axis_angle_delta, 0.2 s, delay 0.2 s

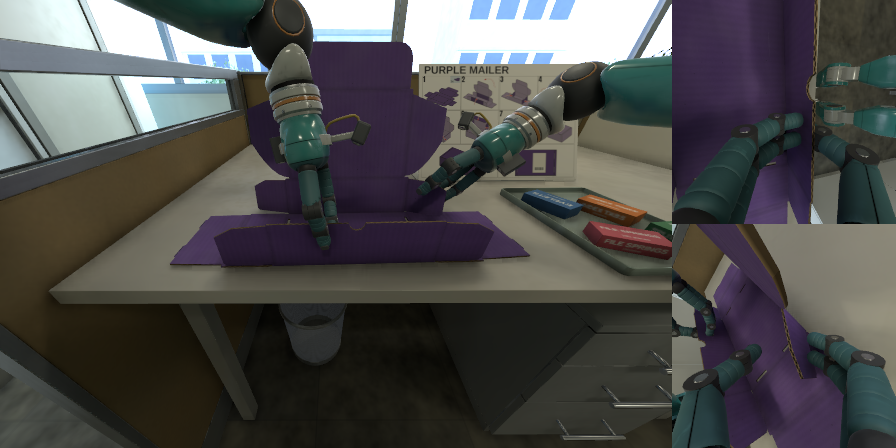R 564 -168 57, 2 75 -66, 68 -49 -55, 50, tips 0 -34 146, 12 33 147, -12 34 147. L 453 15 48, -27 -20 -94, -96 5 26, 0, tips 0 26 145, 12 12 140, -12 12 139. Base. Head 0 32. Camera 190 0 223, 85 0 -53, 0 -100 0

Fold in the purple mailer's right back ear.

right position: -2.3 2.9 -0.5; rotation: -0.04 0.44 -0.90 24.1; gripper: 5.0; thumb: 0.0 0.0 0.0; index: 0.0 0.0 0.0; middle: 0.0 -0.1 0.0
left position: -0.1 0.1 -0.6; rotation: 0.40 -0.78 -0.48 0.3; thumb: 0.0 -2.0 -0.7; index: 0.0 1.0 -0.7; middle: 0.0 0.4 -0.2
